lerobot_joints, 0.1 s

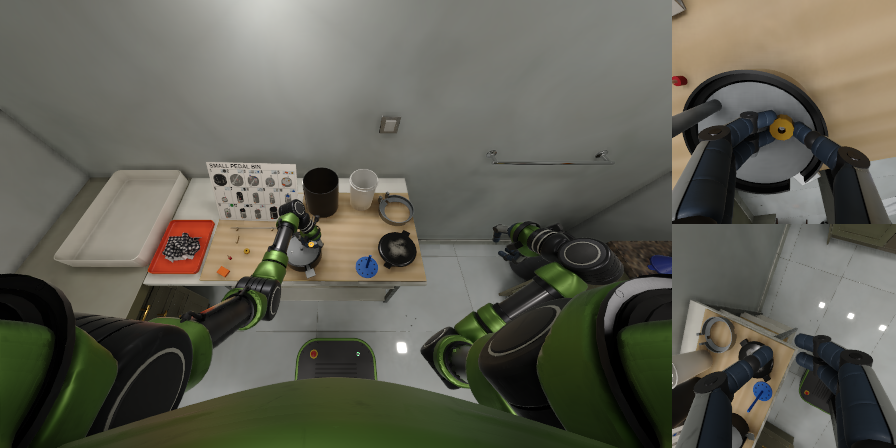R joints 55 4 130 50 -100 118, 403 -499 1216, 32 -15 -94, -87 -45 -22, 24, tips 0 -21 145, 12 20 146, -12 20 146. L joints -7 20 62 35 -94 71, 554 108 922, 3 6 -100, -41 -91 -6, 15, tips 0 17 144, 12 -16 145, -12 -15 146. Torso joints 830. Base. Head 0 58. Camera 101 -1 1822, 53 0 -85, 0 -100 0
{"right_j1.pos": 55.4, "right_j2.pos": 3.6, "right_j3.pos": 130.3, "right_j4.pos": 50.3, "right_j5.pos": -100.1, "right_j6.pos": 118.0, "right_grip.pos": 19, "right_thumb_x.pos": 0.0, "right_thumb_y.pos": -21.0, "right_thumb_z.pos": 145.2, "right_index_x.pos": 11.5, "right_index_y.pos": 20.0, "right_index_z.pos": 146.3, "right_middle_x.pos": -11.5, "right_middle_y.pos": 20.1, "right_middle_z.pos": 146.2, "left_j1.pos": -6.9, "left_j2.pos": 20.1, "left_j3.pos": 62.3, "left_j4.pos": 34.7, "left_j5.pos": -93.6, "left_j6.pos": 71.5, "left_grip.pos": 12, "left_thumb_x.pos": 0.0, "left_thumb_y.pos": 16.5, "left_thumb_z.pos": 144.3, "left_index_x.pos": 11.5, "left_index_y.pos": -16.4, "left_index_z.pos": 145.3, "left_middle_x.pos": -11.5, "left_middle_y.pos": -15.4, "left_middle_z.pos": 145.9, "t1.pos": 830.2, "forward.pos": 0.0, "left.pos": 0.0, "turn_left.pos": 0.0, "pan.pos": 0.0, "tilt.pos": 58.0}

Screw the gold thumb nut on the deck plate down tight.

{"right_j1.pos": 55.4, "right_j2.pos": 3.7, "right_j3.pos": 130.2, "right_j4.pos": 50.2, "right_j5.pos": -100.1, "right_j6.pos": 118.1, "right_grip.pos": 20, "right_thumb_x.pos": 0.0, "right_thumb_y.pos": -21.2, "right_thumb_z.pos": 145.0, "right_index_x.pos": 11.5, "right_index_y.pos": 20.4, "right_index_z.pos": 146.2, "right_middle_x.pos": -11.5, "right_middle_y.pos": 19.9, "right_middle_z.pos": 146.2, "left_j1.pos": -9.0, "left_j2.pos": 26.8, "left_j3.pos": 51.9, "left_j4.pos": 22.8, "left_j5.pos": -108.2, "left_j6.pos": 38.9, "left_grip.pos": 0, "left_thumb_x.pos": 0.0, "left_thumb_y.pos": -4.6, "left_thumb_z.pos": 134.4, "left_index_x.pos": 11.5, "left_index_y.pos": -2.8, "left_index_z.pos": 140.6, "left_middle_x.pos": -11.5, "left_middle_y.pos": 2.0, "left_middle_z.pos": 138.5, "t1.pos": 830.2, "forward.pos": 0.0, "left.pos": 0.1, "turn_left.pos": 0.0, "pan.pos": 0.0, "tilt.pos": 58.0}
